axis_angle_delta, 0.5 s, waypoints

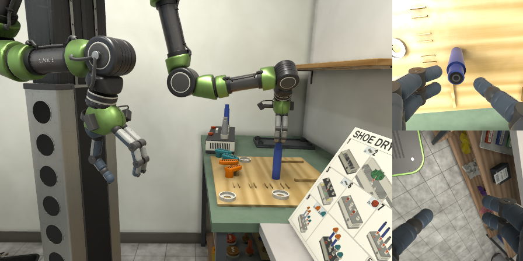R 199 -219 191, 37 0 -93, 93 0 37, 60, tips 0 -39 145, 12 38 146, -12 38 146. L 487 341 170, 0 0 -100, -13 99 0, 39, tips 0 29 146, 12 -27 146, -12 -28 147. Base. Camera 520 -685 396, -32 92 -21, 94 33 1

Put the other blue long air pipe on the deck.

right position: 0.0 0.0 0.0; rotation: -0.84 -0.55 0.00 0.1; gripper: 6.0; thumb: 0.0 0.0 0.0; index: 0.0 0.0 0.0; middle: 0.0 0.0 0.0
left position: 0.0 0.0 -2.7; rotation: -0.26 0.87 -0.42 0.1; gripper: 2.2; thumb: 0.0 -0.9 0.0; index: 0.0 0.9 0.0; middle: 0.0 0.9 0.0
base: 0.0 0.0 0.0
